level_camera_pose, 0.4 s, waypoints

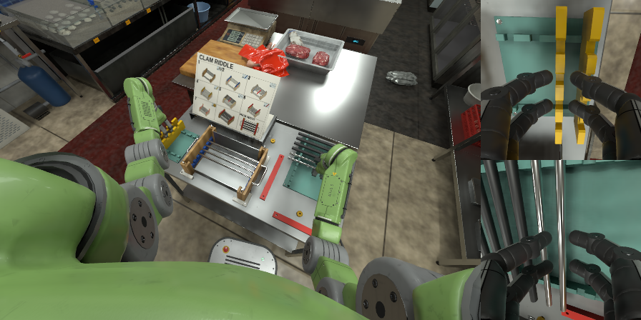R 369 725 375, 17 93 34, -42 38 -83, 17, tips 18 -16 146, 18 17 146, -18 17 146, -18 -17 146. L -378 685 554, 0 100 1, -89 0 45, 17, tips 18 17 146, 18 -17 147, -18 -17 147, -18 17 146. Base. Head 13 60. Camera 785, 0 87 50, 100 0 0
R592681344517593534458538417017t500500500i500500500m500500500r500500500 L405671389500600501411500545017t500500500i500500500m500500500r500500500 B500500500 E500500

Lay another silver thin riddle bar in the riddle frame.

R594690347517593534458538417017 L406671389500600501411500545018 E499499
